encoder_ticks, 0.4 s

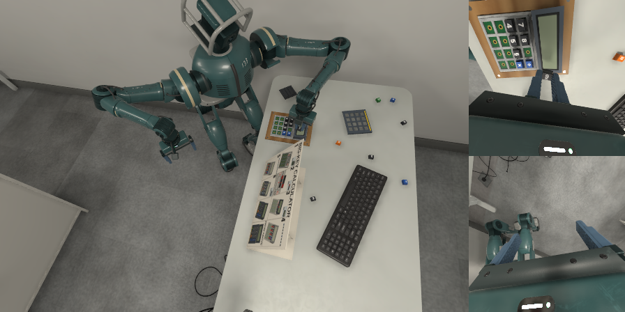R joints 25 113 -14 133 -66 85 -146, 277 -365 186, 0 0 -100, 0 -100 0, 110. L joints 94 49 -94 117 92 -88 7, 400 180 94, 0 0 -100, 88 48 0, 19. Torso joints 262. Base. Camera 895 -316 1134, -45 13 -88, 49 87 -12
2338,3332,1887,3558,1295,3019,385,110,3119,2607,978,3379,3095,1048,2122,19,262,0,0,2048

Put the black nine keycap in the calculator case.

2338,3332,1889,3557,1296,3020,385,110,3117,2619,963,3464,3085,1060,1706,16,261,0,0,2048
